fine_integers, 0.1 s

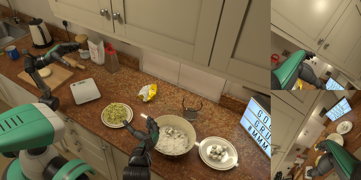R 311 -371 457, 45 88 -11, 81 -46 -38, 82, tips 15 -2 124, 21 95 126, 4 96 125, -12 96 122, -28 97 106. L 459 115 469, 31 -95 -8, -89 -26 -37, 96, tips 15 12 123, 21 -106 124, 4 -106 125, -13 -107 122, -28 -104 102. Camera -68 -662 1082, 56 44 -70, 58 -81 -4
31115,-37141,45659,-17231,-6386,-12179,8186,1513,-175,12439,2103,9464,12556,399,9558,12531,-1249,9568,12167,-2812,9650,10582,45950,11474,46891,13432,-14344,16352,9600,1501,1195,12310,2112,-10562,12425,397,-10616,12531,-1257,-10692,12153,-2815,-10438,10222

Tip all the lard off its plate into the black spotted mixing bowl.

34857,-39954,44191,-17205,-4292,-11623,6096,1513,1025,12439,2103,8364,12556,399,8358,12531,-1249,8368,12167,-2712,9150,10882,45989,11453,46874,13433,-14343,16349,9600,1501,1195,12310,2112,-10562,12425,397,-10616,12531,-1257,-10692,12153,-2815,-10438,10222
